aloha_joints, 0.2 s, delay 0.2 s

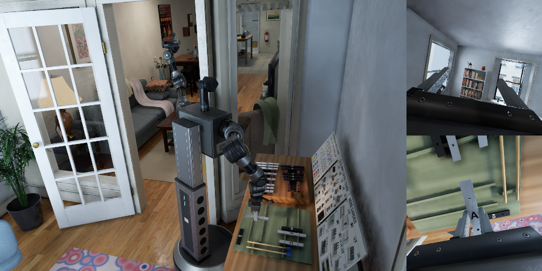R joints 74 140 -134 125 -36 -16 -61, -46 -546 121, 0 0 -100, -84 -54 0, 21. L joints 125 50 -4 55 -60 80 139, 175 492 1026, -63 -71 33, -75 66 -3, 110. Torso joints 806. Base. Camera -1086 -1409 1241, 57 71 -40, 76 -64 -6
[2.179, 0.880, -0.068, 0.958, -1.051, 1.401, 2.420, 1.00, 1.286, 2.448, -2.338, 2.186, -0.622, -0.283, -1.069, 0.19, 0.806, 0.000, 0.000, 0.000]

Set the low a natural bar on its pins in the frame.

[2.179, 0.881, -0.073, 0.957, -1.048, 1.405, 2.420, 1.00, 1.309, 2.188, -2.333, 2.419, -0.683, -0.538, -0.676, 0.11, 0.806, 0.000, 0.000, 0.000]
